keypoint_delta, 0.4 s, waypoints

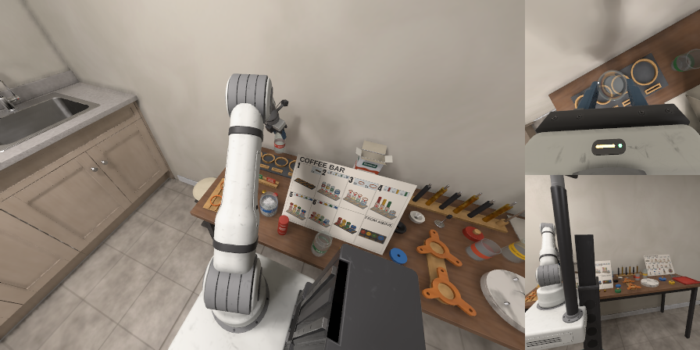R 89 558 806, 34 88 32, 68 0 -73, 51. Base. Head -66 47. Camera 757, 0 73 68, 100 0 0

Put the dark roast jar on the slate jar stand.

R409519528460501498473501546 E500500
